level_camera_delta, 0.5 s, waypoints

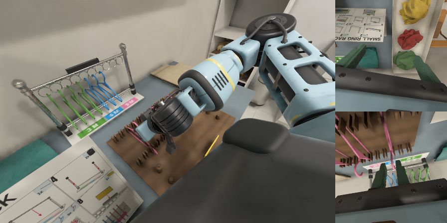R -90 387 280, -50 77 41, -64 0 -77, 22. L -467 77 -198, 0 100 0, -80 0 -61, 110. Base. Head -37 47. Camera 538, 0 73 68, 100 0 0

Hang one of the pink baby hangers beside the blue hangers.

R493589504500500500500 L500500500
